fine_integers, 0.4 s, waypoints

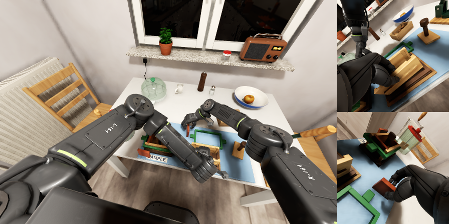R 569 -11 71, 0 1 -100, -15 99 1, 24, tips 13 21 105, 20 57 105, 5 57 105, -8 34 56, -18 33 50. L 388 -107 93, 6 -13 -99, -100 4 -6, 7, tips 13 -30 105, 18 -50 105, 3 -49 105, -8 -34 56, -18 -33 50. Base. Camera 132 17 691, 65 15 -75, 22 -98 0
56936,-1057,7105,2355,-31313,-98,2376,1276,2108,10464,1987,5743,10521,518,5744,10499,-836,3362,5586,-1789,3286,5028,38782,-10712,9348,21399,-22281,2037,740,1288,-2977,10468,1798,-5005,10519,268,-4949,10485,-839,-3352,5590,-1760,-3254,4980,0,0,0

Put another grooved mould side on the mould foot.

56974,-1069,6819,2352,-31337,-94,2361,1278,2092,10465,1982,5672,10538,515,5721,10542,-820,3370,5621,-1726,3289,5026,38725,-10666,8778,21478,-22355,1458,0,1330,-4250,10058,1753,-4324,10281,307,-4481,10277,-846,-3362,5626,-1803,-3203,5051,2,-18,0
